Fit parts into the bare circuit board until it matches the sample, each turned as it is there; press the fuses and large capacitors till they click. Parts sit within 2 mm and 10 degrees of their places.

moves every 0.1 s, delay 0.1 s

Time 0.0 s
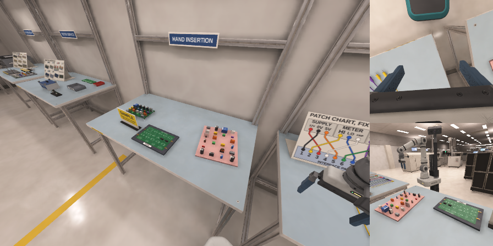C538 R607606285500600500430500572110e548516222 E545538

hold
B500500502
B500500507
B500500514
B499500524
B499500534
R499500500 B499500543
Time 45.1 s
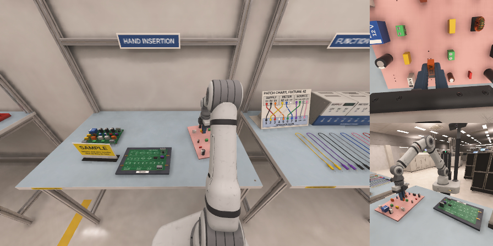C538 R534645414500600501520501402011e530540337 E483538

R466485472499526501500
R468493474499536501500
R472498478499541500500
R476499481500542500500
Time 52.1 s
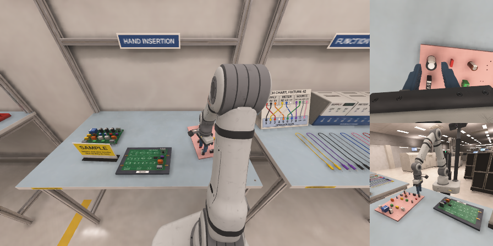C538 R528646375500600500461500592038e527523309 E483538

R504515501
R504518501
R502515500
R500511499
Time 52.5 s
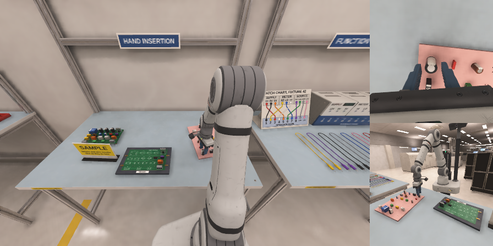C538 R530652376500600500461500592038e527525313 E483538

R500508500
R500504500
hold
hold
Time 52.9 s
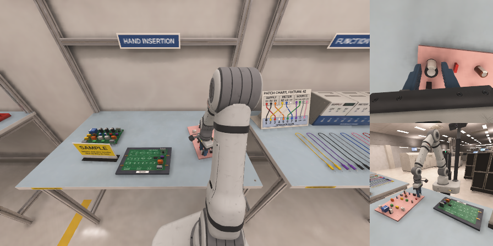C538 R530655376500600500461500592038e528526316 E483538

R500500500500500500461
hold
hold
hold
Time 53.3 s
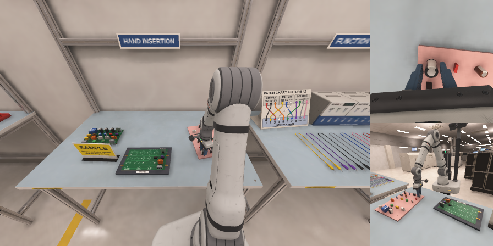C538 R530655376500600500461500592024e528526316 E483538

hold
hold
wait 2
R500495500
R499487500
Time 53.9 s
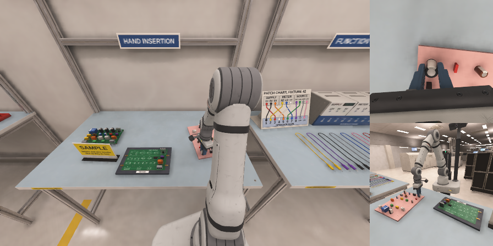C538 R530655376500600500461500592023e528526316 E483538

R494474500
R487464500
R472465500500501500500
R457473501500502500500
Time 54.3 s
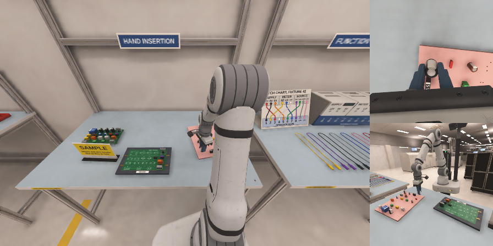C538 R527645376500600500461500592023e526523309 E483538

R448485501500503500500
R446493502500505500500
R445499501500506501500
R444500501500506501500
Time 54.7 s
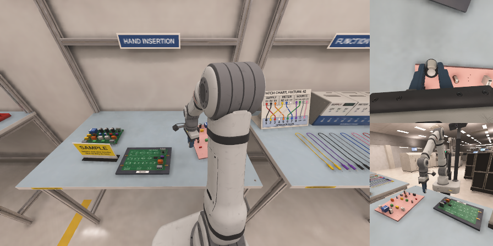C538 R504637376501600500467500594023e518522305 E483538

R444501501500506501500
R444501501500506501500
R444502501500505501500
R445503501500505501500
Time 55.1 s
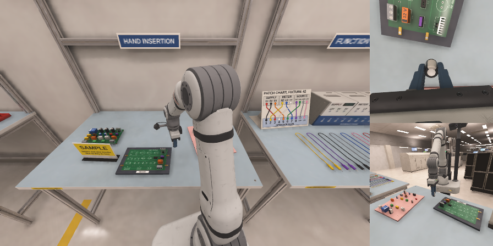C538 R483637377501600500474500597023e511524308 E483538

R448508501500504501500
R453513501
R467520501500501501500
R481523500
